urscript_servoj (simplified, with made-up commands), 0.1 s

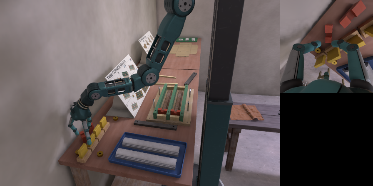R joints -33 22 69 -13 -45 -157, 526 271 71, 10 11 -99, -96 -27 -12, 94, tips 0 -26 152, 22 13 152, -100 57 133. Torso joints 829. Base. Camera -6 945 701, 26 -84 -47, -96 -26 -8
servoj([-0.5688, 0.3832, 1.2090, -0.2232, -0.7930, -2.7321])
rq_move(92)
set_thumb([0.000, -0.026, 0.152])
set_index([0.022, 0.013, 0.152])
set_middle([-0.100, 0.057, 0.133])
set_torso([0.829])
set_base([0.000, 0.000, 0.0000])

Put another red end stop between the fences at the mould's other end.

servoj([-0.5669, 0.3819, 1.1995, -0.2236, -0.7823, -2.7311])
set_index([0.023, 0.014, 0.153])
set_middle([-0.100, 0.058, 0.133])
set_base([0.000, 0.000, 0.0001])
